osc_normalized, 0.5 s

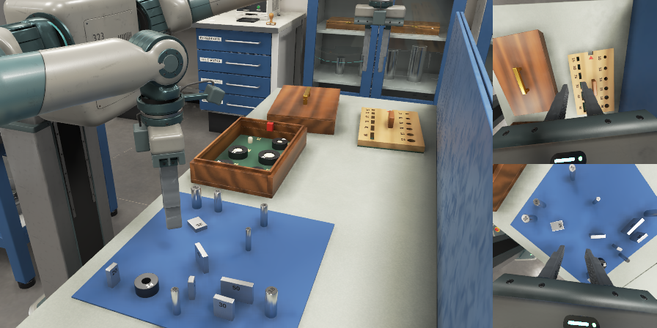R 459 -350 80, 0 1 -100, 56 -83 -1, 49. L 706 401 166, 0 0 -100, 100 8 0, 32. Base. Camera 788 -891 484, -30 84 -45, 94 34 0

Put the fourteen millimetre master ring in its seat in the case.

[0.034, -0.528, -0.192, 0.000, 0.000, 0.031, 0.23, 0.000, -0.002, 0.001, 0.000, 0.000, 0.000, 0.51, 0.000, 0.000, 0.000]
